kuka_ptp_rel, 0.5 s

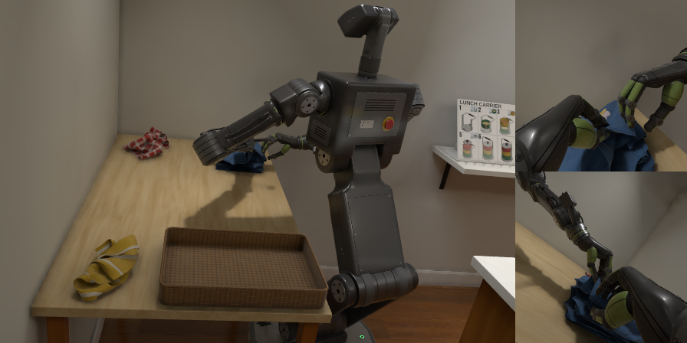R joints 49 32 -87 95 -157 -6 -151, 426 89 79, 22 65 -72, 24 68 69, 23, tips 15 28 124, 21 66 125, 4 66 125, -13 66 122, -27 68 110. L joints 10 58 -45 120 -19 -22 83, 451 159 98, 46 -40 -79, -79 22 -57, 0, tips 17 -40 125, 22 -52 126, 8 -49 127, -13 -47 121, -28 -49 110. Torso joints 442. Base. Camera -1130 977 722, 81 -45 -38, -43 -89 13

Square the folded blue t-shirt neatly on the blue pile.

R: PTP_REL {A1 -0.02, A2 -0.64, A3 0.01, A4 -0.62, A5 -0.02, A6 0.02, A7 -0.03}
R: GRIP(22.9)
L: PTP_REL {A1 -0.07, A2 -0.06, A3 0.25, A4 -0.34, A5 0.16, A6 0.80, A7 0.40}
